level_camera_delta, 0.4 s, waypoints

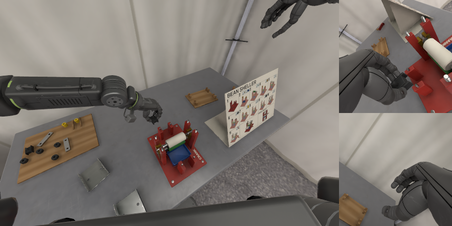R 314 109 432, -12 96 27, -41 -29 86, 35, tips 12 15 104, 18 63 105, 3 63 105, -11 64 102, -23 65 92. L -68 390 297, 0 100 -1, -84 -1 -54, 21, tips 13 -24 104, 17 -58 105, 4 -58 105, -10 -56 102, -24 -55 92. Base. Camera 1335, 0 77 64, 100 0 0

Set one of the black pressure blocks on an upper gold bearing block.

R501500500500500500501t500500500i500500500m500500500r500501500l500500500 L661496482500514499486t500489496i500507498m499503499r500502499l500500500 B500500500
